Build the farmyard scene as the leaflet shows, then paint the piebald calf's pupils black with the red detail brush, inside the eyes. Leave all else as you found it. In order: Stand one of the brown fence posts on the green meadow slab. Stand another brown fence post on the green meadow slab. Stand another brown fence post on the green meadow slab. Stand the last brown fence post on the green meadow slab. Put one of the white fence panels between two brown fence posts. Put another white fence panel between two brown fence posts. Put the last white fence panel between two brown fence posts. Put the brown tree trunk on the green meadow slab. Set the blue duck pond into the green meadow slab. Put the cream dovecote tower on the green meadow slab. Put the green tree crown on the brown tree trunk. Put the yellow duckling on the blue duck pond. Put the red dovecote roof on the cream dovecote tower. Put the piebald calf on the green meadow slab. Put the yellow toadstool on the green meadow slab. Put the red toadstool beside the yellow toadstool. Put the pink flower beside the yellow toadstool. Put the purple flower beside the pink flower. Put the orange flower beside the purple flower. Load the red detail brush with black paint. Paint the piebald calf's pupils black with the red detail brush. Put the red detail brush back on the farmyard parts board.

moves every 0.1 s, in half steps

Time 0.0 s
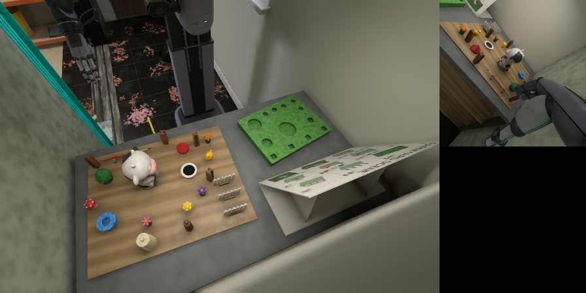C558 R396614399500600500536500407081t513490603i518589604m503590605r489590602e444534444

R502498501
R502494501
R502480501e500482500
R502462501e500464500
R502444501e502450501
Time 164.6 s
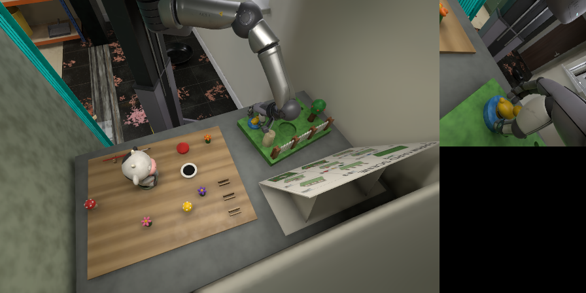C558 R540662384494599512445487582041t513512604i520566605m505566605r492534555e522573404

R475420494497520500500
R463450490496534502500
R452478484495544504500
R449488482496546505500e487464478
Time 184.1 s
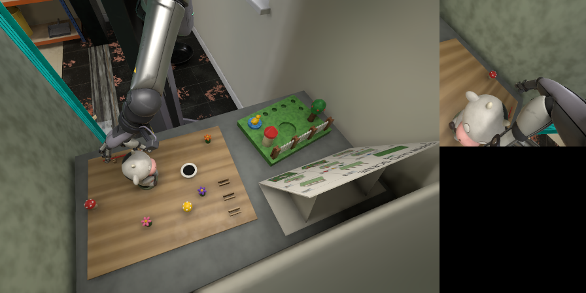C558 R439624320500600501403500477081t512482600i519597601m505596602r491535569e483529378

Rt501491492i499512490r498566512
Rt501496495i500508492m499508494r501542495
Rt501498498i500506494
Rt500499499r501509494
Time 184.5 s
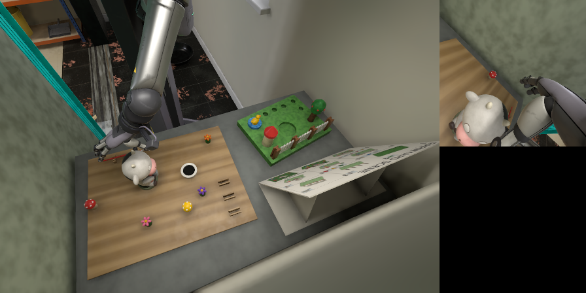C558 R439624320500600501403500477081t513469590i517610592m503610591r489604592e483529378

Ri500500499
R500516503498502499500t500504504i500489507m500494504r500497503e496508489
R500546503498504499500i500490507r500496504e502528474
R500574503t500504503m500495504r500496504e509548462
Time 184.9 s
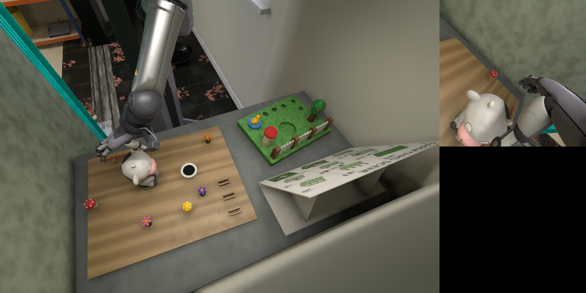C558 R439627320500600500403500478081t513472592i517604595m503607594r490606592e483531376

R499586502t500503502m500495504r500496503e514560458
R500576503e512556464
R500554503t500502502
R500530503t500503502
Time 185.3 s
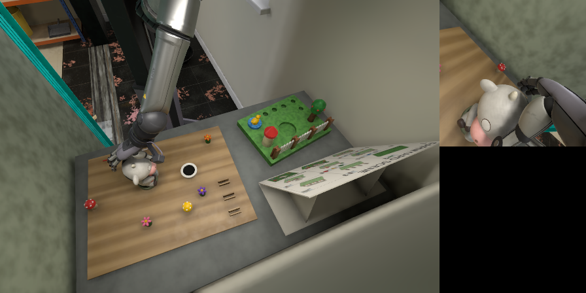C558 R439640320500600500402500478081t513475595i517602596m503602598r490602595e486540370

R500514503t500501500i500499501m500499500
Rt500505502i500495502m500498501
Rt500501500i500499500m500499500
Rt500504503i500498501m500499501r500494504
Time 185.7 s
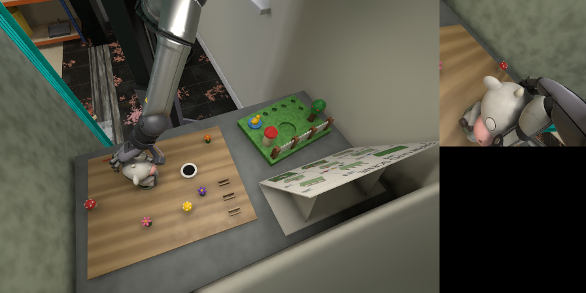C558 R439642320500600500402500478081t513478596i517598598m503600598r490602595e486542369

Rt500498499m500498502r500497502
Rt500499500i500498502m500496503r500495503
Rt500501501i500498502m500495503r500495503
Rt500503502i500497502m500495503
